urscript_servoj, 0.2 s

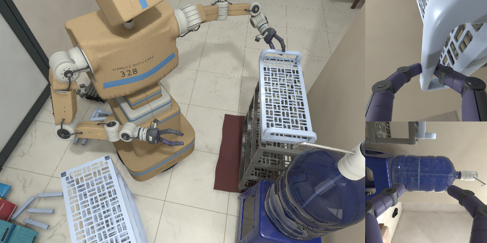R joints 17 28 -56 112 10 -5 21, 419 -2 665, 67 74 0, 0 0 100, 60, tips 0 -38 146, 0 38 146. L joints -37 56 66 52 -60 48 23, 286 728 707, 97 -8 -22, -22 4 -98, 9, tips 0 14 145, 0 -12 146. Torso joints 233. Camera 872 -267 1588, -47 29 -83, 54 84 -1
servoj([0.2880, 0.4884, -0.9797, 1.9465, 0.1705, -0.0862, 0.3626]) # right
rq_move(134) # right
set_thumb([0.000, -0.038, 0.146]) # right
set_index([0.000, 0.038, 0.146]) # right
servoj([-0.6536, 0.9840, 1.1585, 0.9132, -1.0518, 0.8303, 0.4011]) # left
rq_move(237) # left
set_thumb([0.000, 0.014, 0.145]) # left
set_index([0.000, -0.012, 0.146]) # left
set_torso([0.233])

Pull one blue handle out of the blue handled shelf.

servoj([0.2883, 0.4883, -0.9798, 1.9466, 0.1702, -0.0870, 0.3627]) # right
rq_move(133) # right
set_thumb([0.000, -0.039, 0.147]) # right
servoj([-0.6596, 1.0176, 1.1742, 0.9254, -1.0672, 0.7997, 0.4293]) # left
rq_move(255) # left
set_thumb([0.000, -0.001, 0.138]) # left
set_index([0.000, 0.010, 0.134]) # left
